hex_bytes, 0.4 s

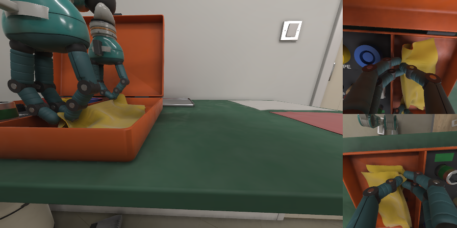R -155 41 170, 0 100 0, -100 0 4, 0, tips 0 -3 143, 12 15 145, -12 11 146. L -177 29 343, 0 100 0, 100 0 -3, 0, tips 0 7 141, 12 -5 144, -12 3 142. Base. Head 12 14. Camera 983, 0 25 97, 100 0 0

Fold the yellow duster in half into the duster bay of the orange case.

800800800800800800D1E80079681480081B80C800851811800800800800800800CF280085781680079E80D800796810800800800800800
